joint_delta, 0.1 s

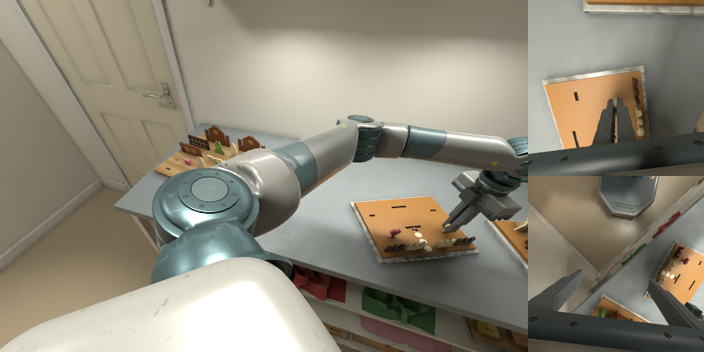R joints 104 17 -84 90 -76 100 -106, 601 -25 300, 0 0 -100, 0 100 0, 128. L joints 77 29 -77 72 -103 93 26, 731 222 53, 0 0 -100, -26 -96 0, 5. Torso joints 752. Base. Head 69 43. Camera 87 78 602, 26 68 -68, 93 -36 0

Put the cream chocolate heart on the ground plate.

L495500498499497494499495 B500500500
